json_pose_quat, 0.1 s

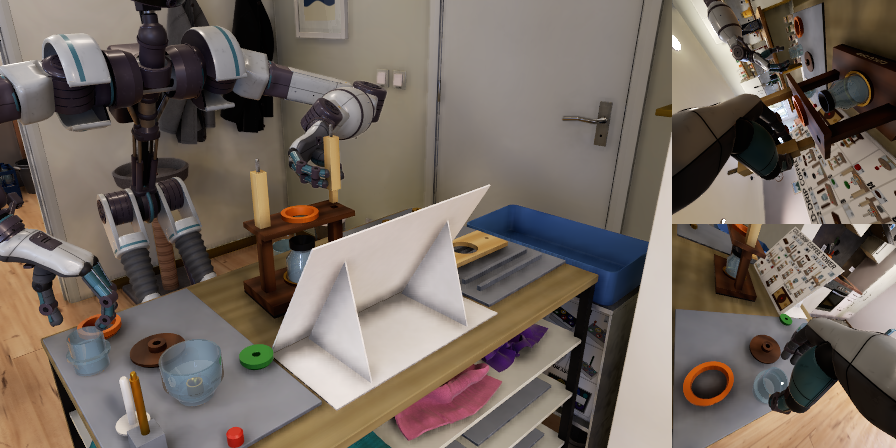R 654 -412 113, 2 2 -100, 70 72 3, 68, tips 21 14 154, 30 102 155, 6 102 154. L 675 129 246, 96 -10 -26, 10 100 -2, 18, tips 22 -40 152, 34 -77 154, 8 -78 154. Base. Camera 1549 -568 588, -72 58 -38, 64 77 -3
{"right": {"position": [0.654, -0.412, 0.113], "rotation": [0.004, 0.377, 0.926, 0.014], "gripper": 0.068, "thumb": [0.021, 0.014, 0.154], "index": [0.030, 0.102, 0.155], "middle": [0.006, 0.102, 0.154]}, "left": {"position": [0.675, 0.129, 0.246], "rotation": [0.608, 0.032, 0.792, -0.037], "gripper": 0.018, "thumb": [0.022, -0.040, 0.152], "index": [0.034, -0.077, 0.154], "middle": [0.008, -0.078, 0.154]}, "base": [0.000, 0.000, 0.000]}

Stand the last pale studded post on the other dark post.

{"right": {"thumb": [0.022, 0.014, 0.154]}, "left": {"position": [0.676, 0.129, 0.244], "gripper": 0.003, "thumb": [0.025, -0.072, 0.139], "index": [0.031, -0.060, 0.148], "middle": [0.008, -0.063, 0.147]}}
